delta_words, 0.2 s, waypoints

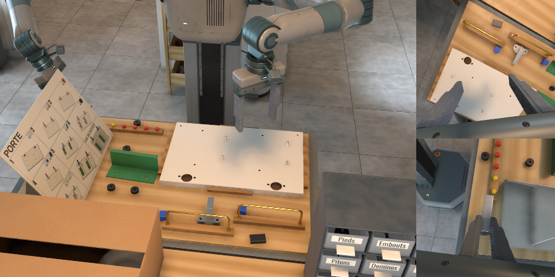R -480 1036 1420, 44 89 -7, -16 0 -99, 17. L 121 826 1052, 0 100 1, -88 1 -47, 93. Base. Camera 1935, -1 65 76, 100 1 0

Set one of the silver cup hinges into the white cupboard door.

R up 53 away 3 tipaway 0 close 17 L left 31 down 37 near 21 ccw 34 close 19 B500500500
